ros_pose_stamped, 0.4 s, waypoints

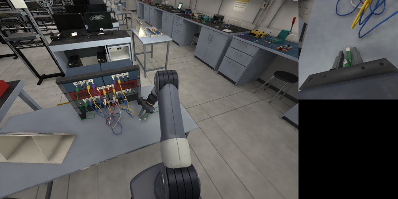R 542 -2 28, -19 61 -77, 95 30 1, 31. Base. Head -20 45. Camera 18 125 753, 66 -24 -71, -34 -94 0
pose: {position: {x: 0.5421, y: -0.0019, z: 0.0282}, orientation: {x: -0.556, y: -0.760, z: -0.202, w: 0.270}}
gripper: {position: 0.0306}
base: {forward: 0.0000, left: 0.0000, turn_left: 0.000}
head: {pan: -0.351, tilt: 0.785}

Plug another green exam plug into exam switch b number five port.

pose: {position: {x: 0.5454, y: -0.0117, z: 0.0209}, orientation: {x: -0.556, y: -0.761, z: -0.201, w: 0.269}}
gripper: {position: 0.0208}
